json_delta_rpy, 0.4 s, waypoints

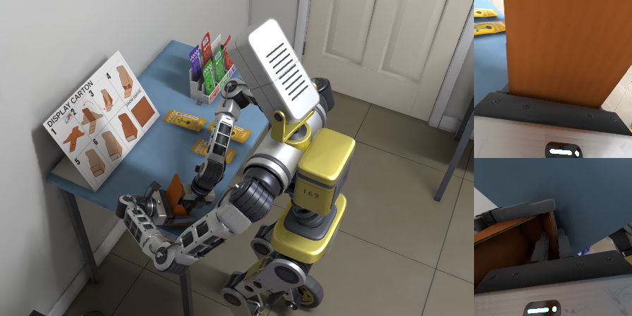R 337 116 784, 33 34 -88, -60 -64 -47, 19. L 334 99 802, -63 -67 -39, -73 68 -1, 86. Base. Camera -318 1042 2363, 29 -59 -76, -88 -47 2

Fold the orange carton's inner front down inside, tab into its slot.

{"right": {"position": {"x": -6.0, "y": -7.1, "z": -0.7}, "rotation": {"roll": -6.6, "pitch": 6.2, "yaw": -0.3}, "grip": 0.15}, "left": {"position": {"x": -0.1, "y": -0.3, "z": -1.7}, "rotation": {"roll": -0.2, "pitch": 0.3, "yaw": 0.0}, "grip": 0.78}, "base": {"forward": 0.1, "left": 0.0, "turn_left": 0.0}}
